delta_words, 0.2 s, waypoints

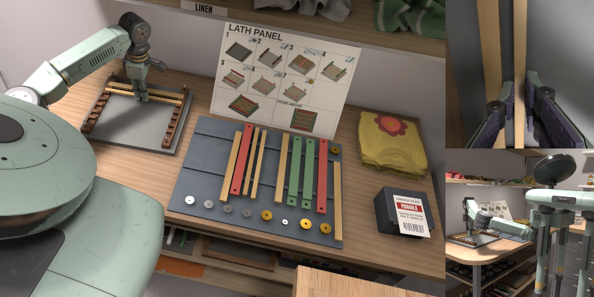R -198 835 896, 0 100 0, -17 0 -99, 12. Base. Camera 1682, 6 77 63, 100 -8 0

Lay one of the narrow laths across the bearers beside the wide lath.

R right 0 open 10 B500500500
